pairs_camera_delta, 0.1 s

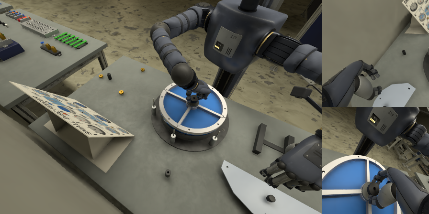R 153 -40 668, 0 60 80, 87 -39 29, 35, tips 15 21 125, 24 71 126, 6 71 126, -10 40 66, -22 39 59. L 289 165 379, -1 60 80, 79 -49 38, 24, tips 15 -27 125, 24 -66 126, 6 -66 125, -10 -40 66, -22 -39 60. Base. Camera 641, 1 -60 -80

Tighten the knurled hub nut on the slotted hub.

R: position x=-1 y=+0 z=+0 rotation rx=+0.2 ry=-1.8 rz=-0.9 grip=-16 thumb thumb_x=+1 thumb_y=+17 thumb_z=-4 index index_x=-1 index_y=-6 index_z=-2 middle middle_x=+0 middle_y=-5 middle_z=-3 ring ring_x=+0 ring_y=+0 ring_z=-3 little little_x=+1 little_y=+1 little_z=-2 | L: position x=+0 y=-1 z=+0 grip=+1 thumb thumb_x=+0 thumb_y=+0 thumb_z=+0 index index_x=+0 index_y=+0 index_z=+0 middle middle_x=+0 middle_y=+0 middle_z=+0 ring ring_x=+0 ring_y=+0 ring_z=+0 little little_x=+0 little_y=+0 little_z=+0 | base forward=+0 left=+0 turn_left=+0.0
